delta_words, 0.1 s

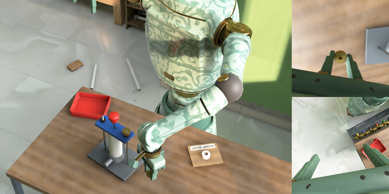R -256 1059 1627, 0 100 0, 74 0 -67, 110. L 28 1311 939, 0 100 0, -52 0 85, 29. Base. Camera 1394, 1 70 71, 100 -1 0

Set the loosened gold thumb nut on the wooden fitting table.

R right 0 L left 9 down 41 away 16 cw 19 close 5 B500500500
